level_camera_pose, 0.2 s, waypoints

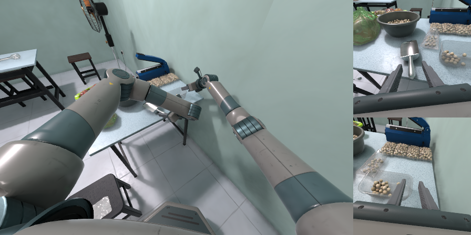R 65 522 775, -46 60 65, 82 0 57, 39. L -83 559 564, -63 54 57, 62 -10 78, 60. Camera 602, 0 74 67, 100 0 0
R516631444454560565582500557039 L479640391437554557562490578060

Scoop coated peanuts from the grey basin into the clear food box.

R519621439454560565582500557040 L484630387437554556562490578060
